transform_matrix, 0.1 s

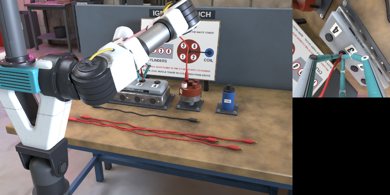R 704 -58 125, 55 -3 -83, -32 92 -24, 7, tips 0 -13 197, 5 3 195, -5 9 197. Base. Camera -615 -610 699, 84 34 -43, 36 -93 -4
matrix: -0.771 -0.317 0.553 0.704 -0.396 0.918 -0.027 -0.058 -0.499 -0.240 -0.833 0.125; gripper: 0.007; thumb: 0.000 -0.013 0.197; index: 0.005 0.003 0.195; middle: -0.005 0.009 0.197
base: 0.000 0.000 0.000

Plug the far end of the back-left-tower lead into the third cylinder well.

matrix: -0.766 -0.315 0.561 0.706 -0.397 0.917 -0.027 -0.058 -0.506 -0.244 -0.828 0.129; gripper: 0.017; thumb: 0.000 0.005 0.190; index: -0.014 -0.009 0.185; middle: 0.010 -0.013 0.186
